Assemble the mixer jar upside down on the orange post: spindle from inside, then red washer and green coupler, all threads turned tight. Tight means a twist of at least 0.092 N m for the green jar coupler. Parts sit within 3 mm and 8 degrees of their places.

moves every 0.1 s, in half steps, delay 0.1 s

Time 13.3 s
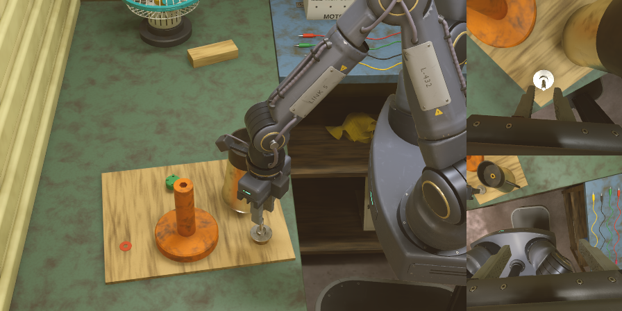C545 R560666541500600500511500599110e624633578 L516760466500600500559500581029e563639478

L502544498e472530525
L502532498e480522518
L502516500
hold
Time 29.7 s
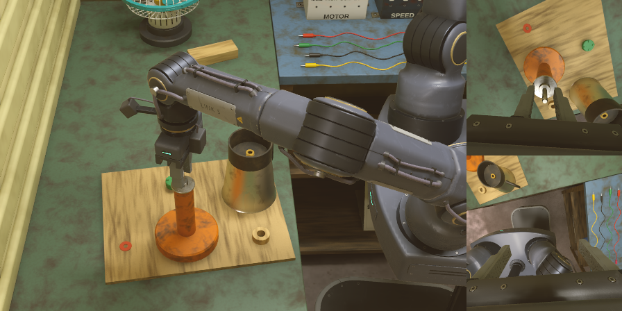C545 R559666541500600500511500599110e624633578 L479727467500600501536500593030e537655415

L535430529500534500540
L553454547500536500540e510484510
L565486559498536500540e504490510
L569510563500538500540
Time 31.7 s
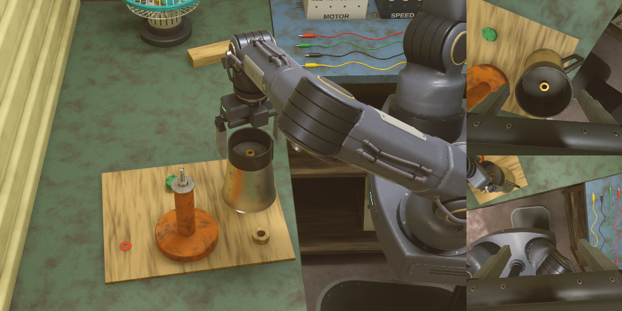C545 R559666541500600500511500599110e624633578 L511741498500600500592500540110e531657426

L502506500
hold
L502498498500500500472
hold
hold
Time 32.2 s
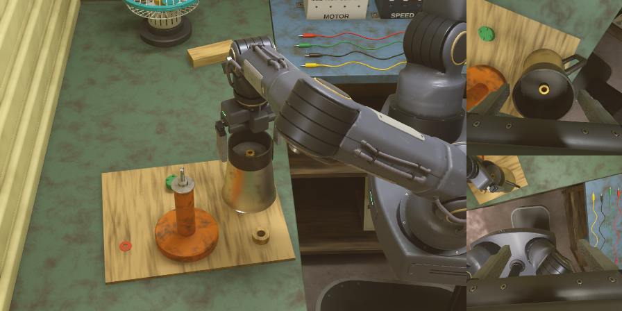C545 R560666541500600500511500599110e624633578 L511743498500600500592500540110e531658427

L502498500
hold
hold
hold
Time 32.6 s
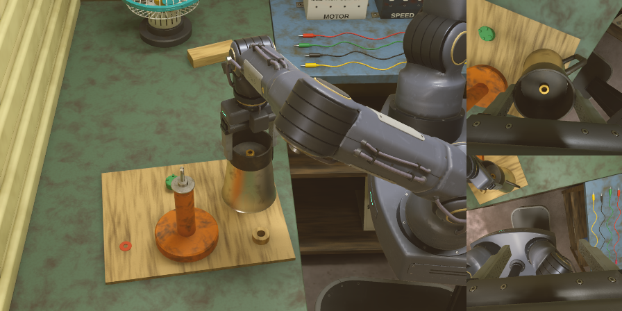C545 R559666541500600500511500599110e624633578 L511743498500600500592500540088e531658427

hold
L500472498
L500442496e516484490
L496412494e524476486
L490396488e528470485
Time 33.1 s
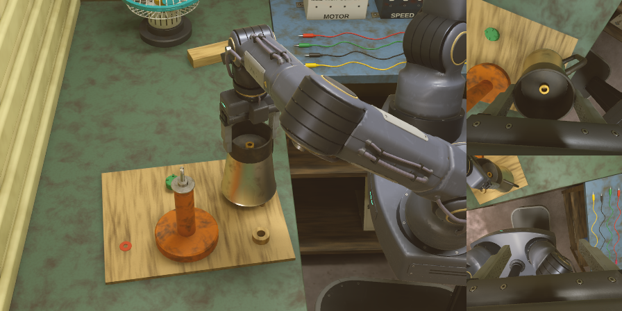C545 R559666541500600500511500599110e624633578 L511735497500600500592500540088e532656426

L484390482
L480394478
L475400472
L467400467
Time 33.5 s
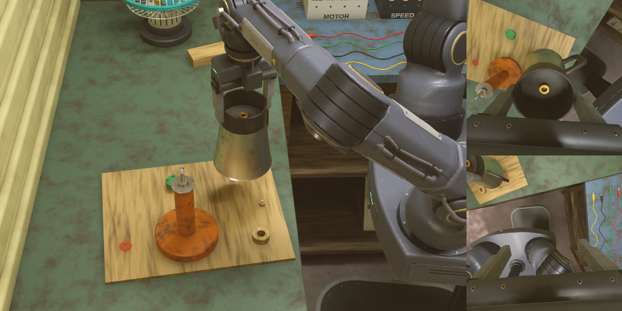C545 R560666541500600500511500599110e624633578 L506711493500600500592500540088e539649423

L461408461e510494496
L455414455
L445424447500500500500
L439438439
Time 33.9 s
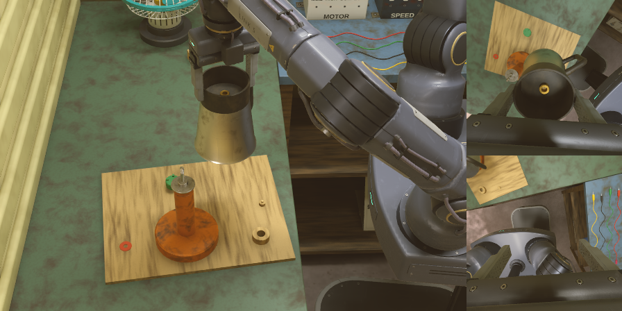C545 R559666541500600500511500599110e624633578 L497692484500600500592500540088e542647422

L435472435
L437510437
L449550447
L465582465e481530468
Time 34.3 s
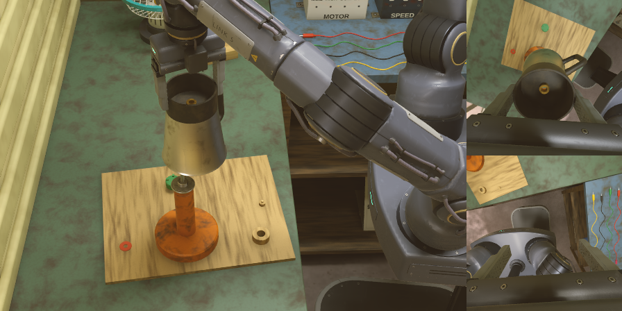C545 R559666541500600500511500599110e624633578 L482691470500600500592499540088e539650420

L482596478
L492598490
L500576496
L502550500
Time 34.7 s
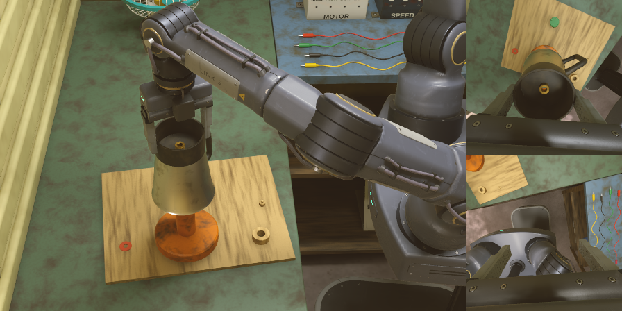C545 R559666541500600500511500599110e624633578 L479710467500600500592500540088e537655415

L502524502
hold
hold
hold
hold
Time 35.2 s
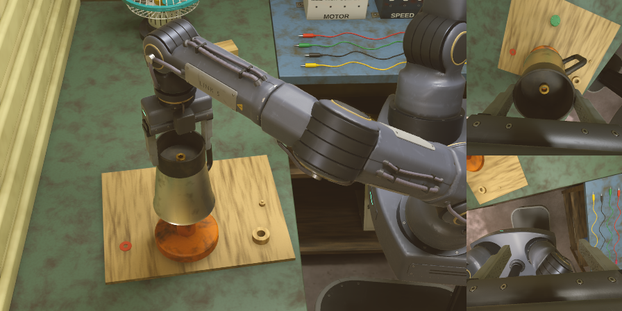C545 R560666541500600500511500599110e624633578 L479715467500600500592500540088e536656414

L502510498
L502522498
L504526500
L504522502
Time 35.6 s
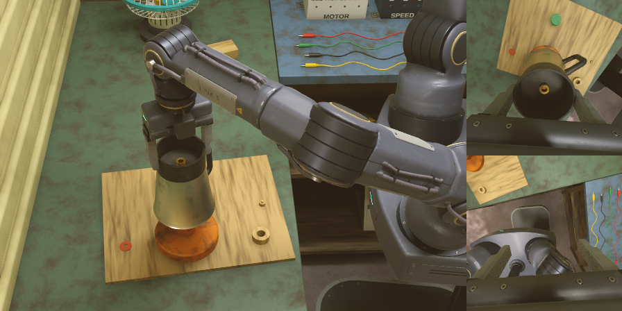C545 R559666541500600500511500599110e624633578 L479719467500600500592500540088e535657413

L502526500e492514494
L502530500e490518492
L502530500
L502524498
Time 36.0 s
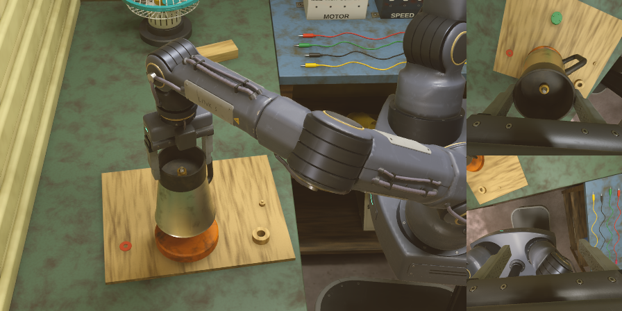C545 R559666541500600500511500599110e624633578 L479725467500600500592500540088e534660412

L502514500
L502502500
hold
hold
L502502500500500500515
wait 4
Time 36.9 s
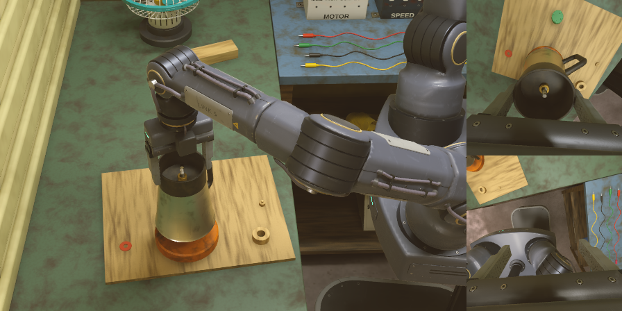C545 R560666541500600500511500599110e624633578 L479727467500600500592500540088e533661412

hold
hold
hold
L502484500500508500500
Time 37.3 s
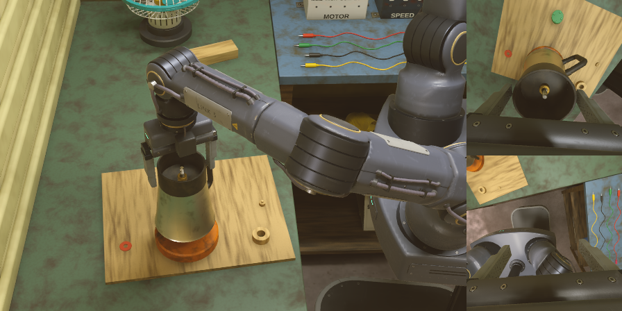C545 R559666541500600500511500599110e624633578 L478728467500600500592500540103e533661412

L502460498500520500500
L488440496500530500460
L462434493500534500460
L432442489500534500460
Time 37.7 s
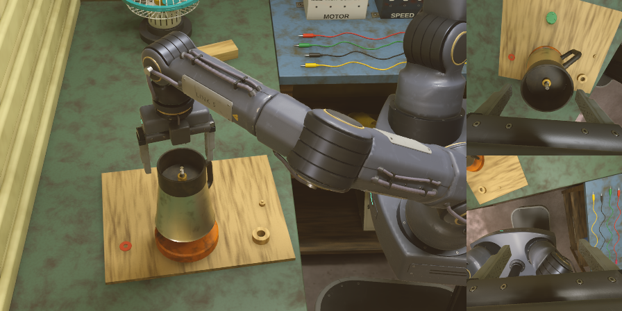C545 R560666541500600500511500599110e624633578 L475717466500600500598500521096e533660414

L412464486500536502460
L408496484500536502460
L410524484500536500472
L426556485500538500500
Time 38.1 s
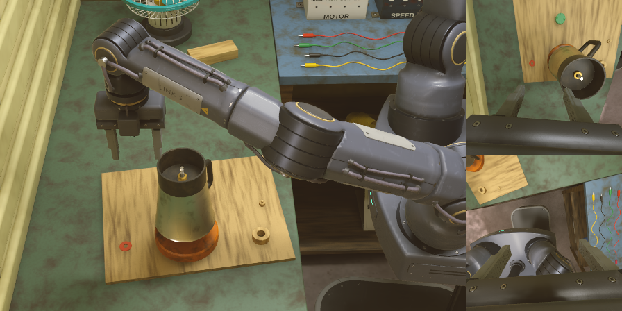C545 R559666541500600500511500599110e624633578 L455714463501600501600499494063e523669427

L454584491498540502500e470562521
L480598494498538504500
L494602498500538502500
L500606498500538500500
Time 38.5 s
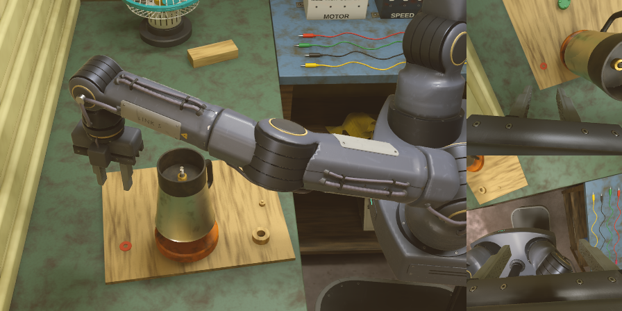C545 R560666541500600500511500599110e624633578 L448734462500600500594500465039e519681428

L502604500500536502500
L502602500500536502500
L502596500500534500500e492554488
L502584500502534500500
